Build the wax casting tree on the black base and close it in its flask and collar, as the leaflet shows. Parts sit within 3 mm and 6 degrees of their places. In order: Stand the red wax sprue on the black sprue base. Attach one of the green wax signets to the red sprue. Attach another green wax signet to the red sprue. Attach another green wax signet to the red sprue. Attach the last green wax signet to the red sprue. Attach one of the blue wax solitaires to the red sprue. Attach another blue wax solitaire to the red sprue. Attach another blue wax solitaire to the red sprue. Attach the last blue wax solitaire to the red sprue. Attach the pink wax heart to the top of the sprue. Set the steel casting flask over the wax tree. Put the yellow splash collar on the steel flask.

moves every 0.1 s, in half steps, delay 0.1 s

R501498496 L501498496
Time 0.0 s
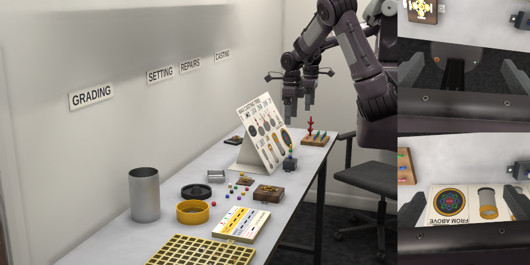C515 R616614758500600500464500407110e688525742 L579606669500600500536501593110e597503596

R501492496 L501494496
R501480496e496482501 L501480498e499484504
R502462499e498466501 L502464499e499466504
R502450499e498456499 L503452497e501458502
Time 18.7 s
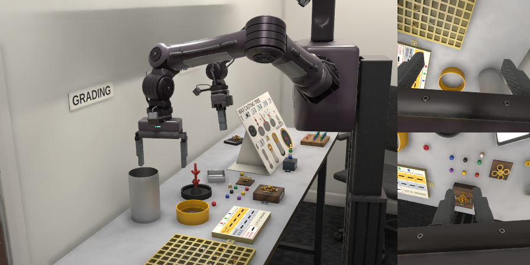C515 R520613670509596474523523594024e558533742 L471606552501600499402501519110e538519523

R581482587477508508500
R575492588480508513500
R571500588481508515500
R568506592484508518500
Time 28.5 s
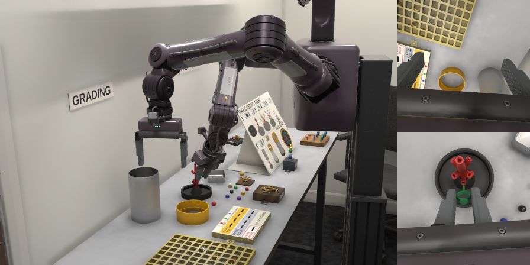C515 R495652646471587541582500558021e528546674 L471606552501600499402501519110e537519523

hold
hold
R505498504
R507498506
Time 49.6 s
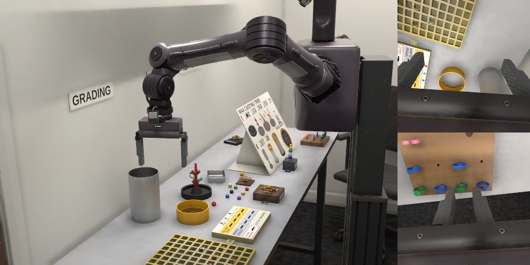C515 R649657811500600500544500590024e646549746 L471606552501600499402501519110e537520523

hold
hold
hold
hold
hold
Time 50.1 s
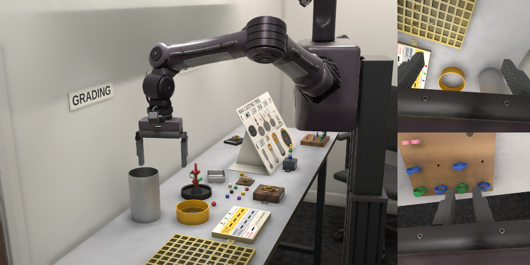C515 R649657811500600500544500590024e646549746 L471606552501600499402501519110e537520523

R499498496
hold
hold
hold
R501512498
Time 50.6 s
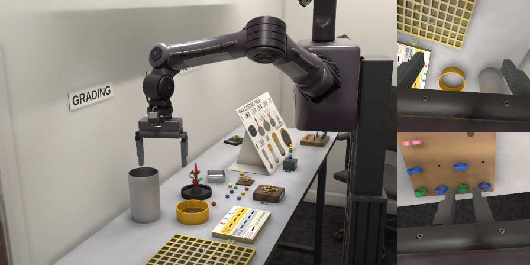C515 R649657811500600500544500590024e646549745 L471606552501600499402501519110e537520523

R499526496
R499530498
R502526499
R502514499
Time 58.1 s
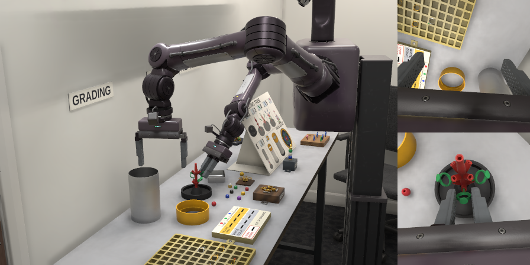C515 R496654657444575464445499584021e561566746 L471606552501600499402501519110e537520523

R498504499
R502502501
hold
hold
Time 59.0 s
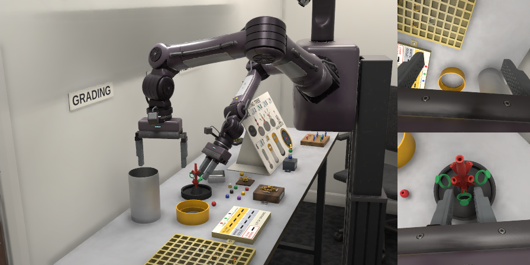C515 R496655656444574464445499584028e560567745 L471606552501600499402501519110e537520523

R540462507491500502500
R555460495482500505496
R582460490471498508500
R604458494462496510500
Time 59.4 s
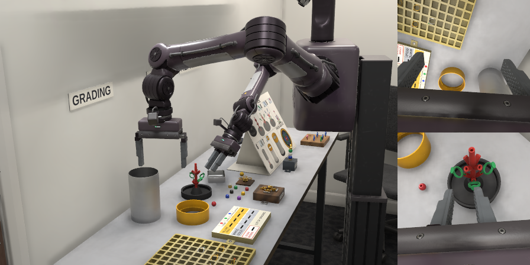C515 R503648657443571459445504583028e569565751 L471606552501600499402501519110e538520523

R612460515458498509500
R611462540460500508500
R606466559463500506500
R601470570468500503500
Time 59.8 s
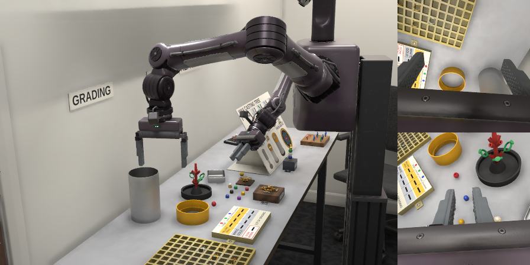C515 R530638662439550439443527578024e599563759 L471606552501600499402501519110e537520523

R599474578473502499500e641424473 Le495500505
R597478583477504493500e620416459
R593482589482504491500e600416449
R590484592487506488500e583420442
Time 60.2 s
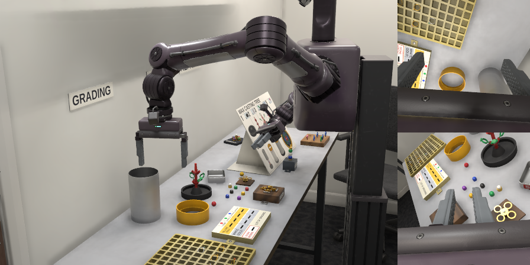C515 R551633679438539432446542573024e631547754 L471606552501600499402501519110e537520523

R590488594492508485500e562426441
R589492598494508484500e547430445
R586494601497510482500e531440450
R585496603499512483500e521448456
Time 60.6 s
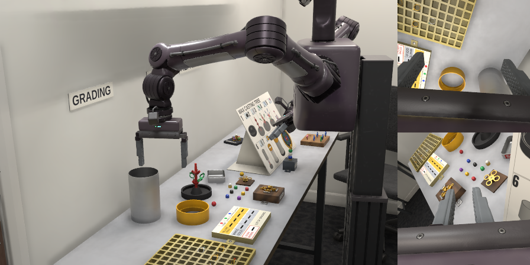C515 R570630700438542434456551574024e646529740 L471606552501600499402501519110e537520523

R585498603501514482500e515458463
R583498602503516482500e511468470
R583500602503516482500e507476477
R581504602505518481500e505486483
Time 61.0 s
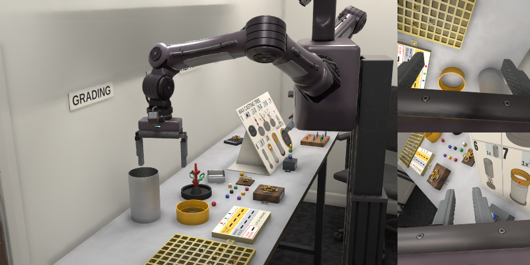C515 R588629723437551441472556578024e650519732 L471606552501600499402501519110e537520523

R581506602507520481500e506492487
R581508602509520482500e507498491
R581512602514520481500e508504494
R581514602516522482500
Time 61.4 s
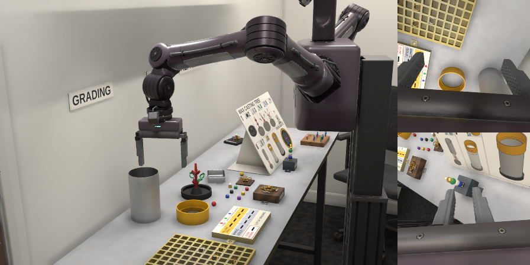C515 R606631746438564454492553584024e652517728 L471606552501600499402501519110e537520523

R581518602519526483500
R581524602524526482500
R584530601528526481500
R585536597531528480500
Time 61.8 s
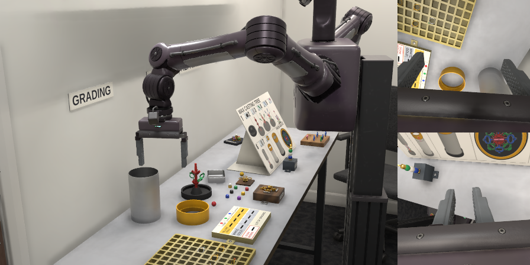C515 R624635769441577477515539591024e654520728 L471606552501600499402501519110e537520523

R582544592535528481500
R578552584536526483500
R563562565533522486500
R543566545528518489500e524554494
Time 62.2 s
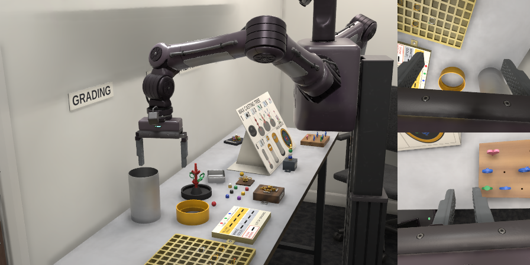C515 R642646789450586509538512592024e659528727 L471606552501600499402501519110e537520523

R515552527519510493500e516540496
R496534513509504496500
R491518502
hold
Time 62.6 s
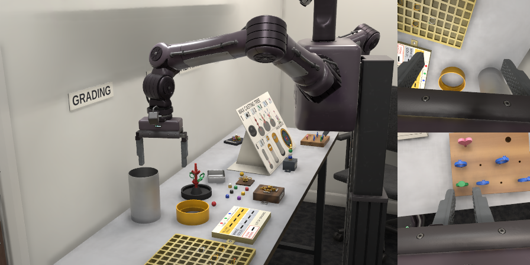C515 R645656794455587521544501590024e662537727 L471606552501600499402501519110e537520523

hold
R502498499
hold
R496508501502500501500
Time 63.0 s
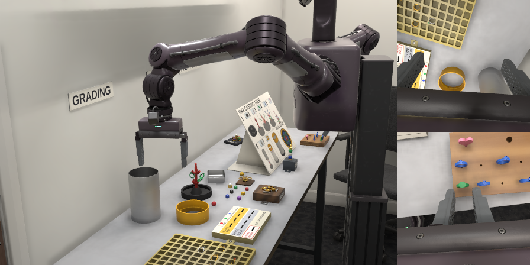C515 R644656794455587522544500590024e662537727 L471606552501600499402501519110e537520523

R489516501
R489520503
R488522505
R490522506
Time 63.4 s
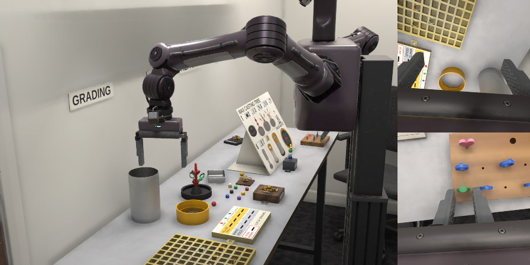C515 R643659795455587522544500590024e662540728 L471606552501600499402501519110e537520523

R491520504
R496510501
R500502500
hold
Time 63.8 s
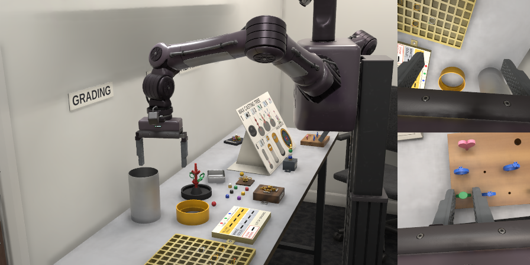C515 R640664796455587522544500590024e661543730 L471606552501600499402501519110e537520523

R501498498500502500496
hold
R502498499
hold
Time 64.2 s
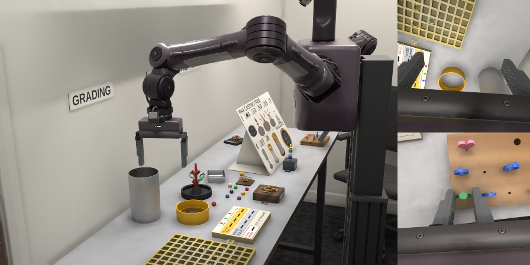C515 R640664796455587522545500589024e661543730 L471606552501600499402501519110e537520523

hold
hold
hold
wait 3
R502498494
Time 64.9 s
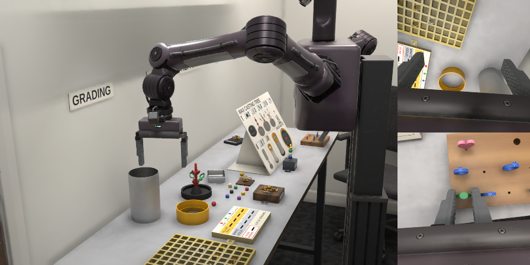C515 R640664796455587522545500589021e661543730 L471606552501600499402501519110e537520523

hold
hold
R501500498
hold
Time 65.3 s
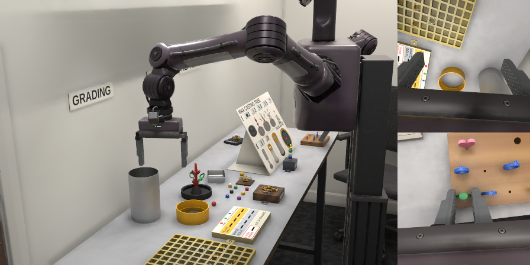C515 R640664796455587523545500589021e661543730 L471606552501600499402501519110e537520523

R501496498
R501484498
R501470496
R498462493496498501500
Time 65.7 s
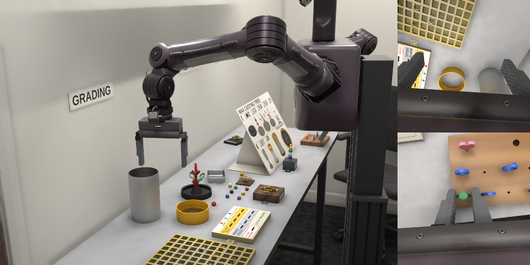C515 R640661796455587522545500589021e661542730 L471606552501600499402501519110e537520523

R492458485491496502500
R475452464480494505500
R457446440467492507500
R441440423460488509500
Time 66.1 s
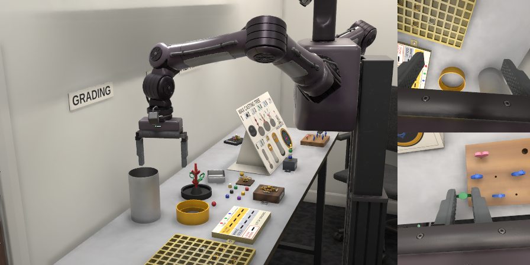C515 R636652790453588511542511590021e660534729 L471606552501600499402501519110e537520523

R431438412455486512500e477454502
R427438407453486514500e481466503
R427440407454486516500
R425440406455486519500
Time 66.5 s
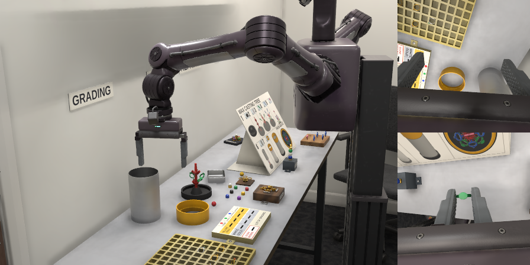C515 R623640774447583481532540586021e655523729 L471606552501600499402501519110e537520523

R423440405457486519500
R423440405459486520500
R422440407463488521500
R422444407467488520500
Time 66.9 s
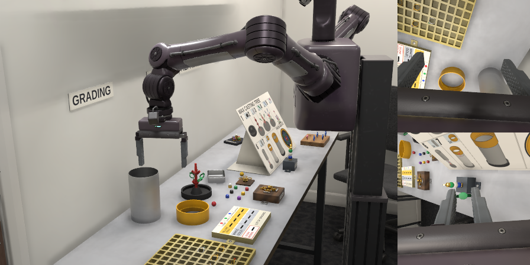C515 R603626751440561449514572568021e652519729 L471606552501600499402501519110e537520523

R420446409469488520500
R420446409474488518500e520520489
R419448411477488514500
R419452411480486513500
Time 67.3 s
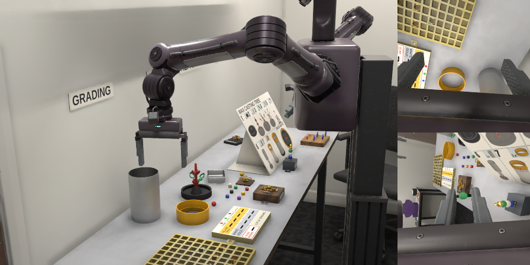C515 R585614731439540432499585552021e655520727 L471606552501600499402501519110e537520523

R419454411485486510500
R417458410488484507500
R419462411491484504500
R419464413493482502500e487552540
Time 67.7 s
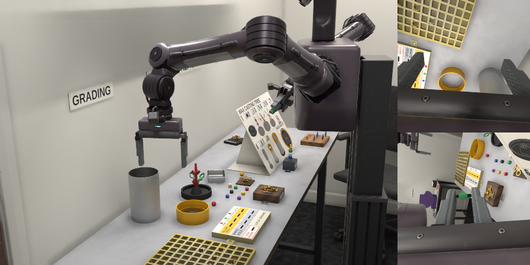C515 R566604711445528421487590541021e657527728 L471606552501600499402501519110e537520523

R419468413494480498500e472560556
R417472412497478495500
R416476414502478494500
R416482416504478493500
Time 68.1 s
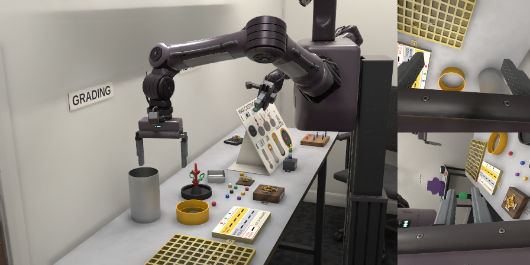C515 R547598691460526412483592535021e651539740 L471606552501600499402501519110e537520523

R414486415507476491500
R413492417511474491500
R413498419515474492500
R411506419521476493500
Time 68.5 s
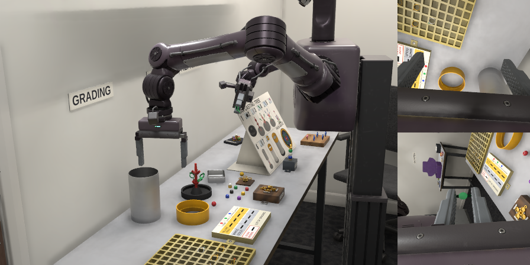C515 R528595673480534408482591538021e622551757 L471606552501600499402501519110e537520523

R412514421525476492500e307532493
R413524426531476494500
R414534430537476496500
R418548435540476497500
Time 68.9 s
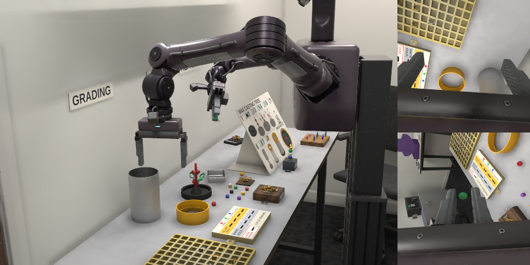C515 R510599658497550413479585549021e581558756 L471606552501600499402501519110e537520523

R422560445546476500500
R430574455549476501500
R436586468553476503500e381446361
R449596481557478506500
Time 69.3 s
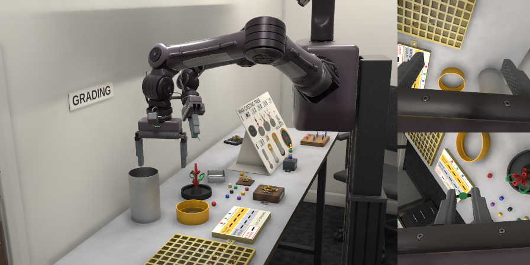C515 R490614644514578440468561572021e546551734 L471606552501600499402501519110e538520522

R460602495559478506500
R473606507559478506500
R483606516558480508500
R498590522550484508500
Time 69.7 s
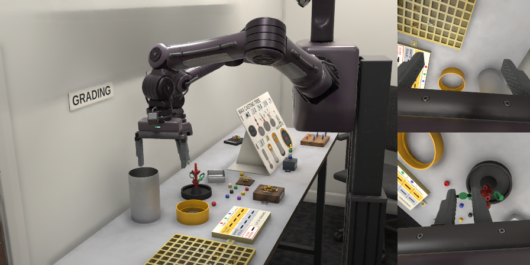C515 R481637643518597482453524585021e530545701 L471606551501600499402501519110e538520522

R508572523540486505500
R515550521526492503500
R517530515512496503500
R514514510
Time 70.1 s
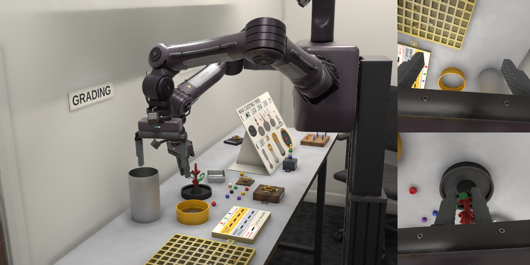C515 R482651647515598509445501584021e527550682 L471606552501600499402501519110e538520522

hold
hold
hold
hold
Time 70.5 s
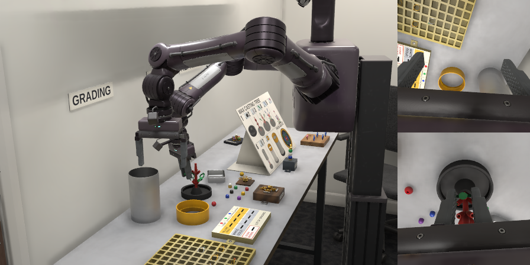C515 R483652648514599509445500583021e527551683 L471606552501600499402501519110e538520523

hold
R505498505
R507498506
hold
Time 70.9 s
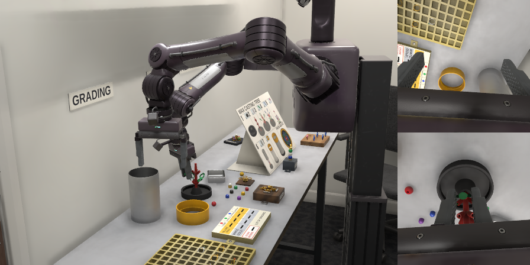C515 R483652648514598509445500583021e527550683 L471606552501600499402501519110e538520522

hold
hold
R505504505
R508508508499502498500
R512510510
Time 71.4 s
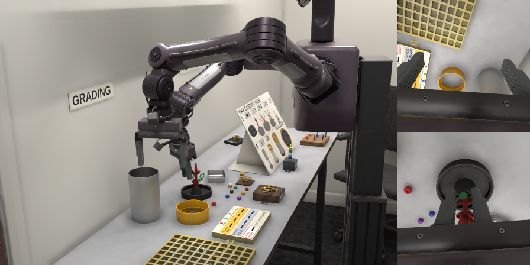C515 R484653649515598509445500583021e527551684 L471606552501600499402501519110e538520523

R512508508
R512508508
R511508505500500500507
R507506504
